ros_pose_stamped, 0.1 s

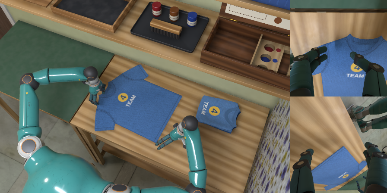R 474 -289 96, -13 34 -93, -81 51 30, 126, tips 0 -75 146, 12 74 147, -12 74 147. L 539 193 69, -1 0 -100, 100 0 -1, 58, tips 0 38 145, 12 -37 147, -12 -37 147. Base. Camera -51 -535 1506, 42 30 -86, 48 -88 -7
right_pose: {position: {x: 0.4740, y: -0.2893, z: 0.0957}, orientation: {x: -0.462, y: 0.867, z: 0.182, w: 0.022}}
right_gripper: {position: 0.1261}
right_thumb: {thumb_x: 0.0000, thumb_y: -0.0749, thumb_z: 0.1456}
right_index: {index_x: 0.0115, index_y: 0.0736, index_z: 0.1467}
right_middle: {middle_x: -0.0115, middle_y: 0.0736, middle_z: 0.1467}
left_pose: {position: {x: 0.5389, y: 0.1929, z: 0.0690}, orientation: {x: -0.707, y: -0.707, z: 0.002, w: 0.003}}
left_gripper: {position: 0.0578}
left_thumb: {thumb_x: 0.0000, thumb_y: 0.0379, thumb_z: 0.1453}
left_index: {index_x: 0.0115, index_y: -0.0370, index_z: 0.1467}
left_middle: {middle_x: -0.0115, middle_y: -0.0370, middle_z: 0.1467}
base: {forward: 0.0000, left: 0.0000, turn_left: 0.000}

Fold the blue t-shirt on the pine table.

right_pose: {position: {x: 0.4775, y: -0.2596, z: 0.0887}, orientation: {x: -0.534, y: 0.827, z: 0.174, w: 0.008}}
left_pose: {position: {x: 0.5388, y: 0.1930, z: 0.0686}, orientation: {x: -0.707, y: -0.707, z: 0.002, w: 0.003}}
left_thumb: {thumb_x: 0.0000, thumb_y: 0.0377, thumb_z: 0.1454}
left_index: {index_x: 0.0115, index_y: -0.0367, index_z: 0.1462}
left_middle: {middle_x: -0.0115, middle_y: -0.0367, middle_z: 0.1462}
base: {forward: -0.0002, left: 0.0002, turn_left: 0.000}
